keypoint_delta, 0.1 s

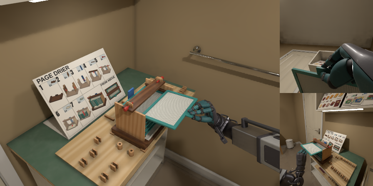R 212 514 598, -97 -10 -21, 12 -99 -6, 1, tips 14 39 122, 22 56 121, 5 53 123, -8 29 64, -17 31 56. Base. Camera 695, 1 57 82, 100 -2 0

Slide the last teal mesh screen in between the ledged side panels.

R490500507500495500499504501t501521491i499494498m500486493r500500499l501500501 B500500500
